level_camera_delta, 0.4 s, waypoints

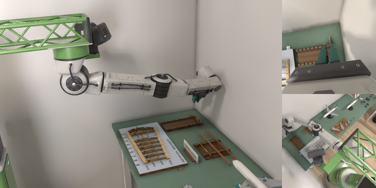R 281 709 1543, -15 86 49, 96 0 29, 13. Base. Camera 841, -2 39 92, 100 5 0

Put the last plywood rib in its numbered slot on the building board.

R500583500500500500500 B500500500
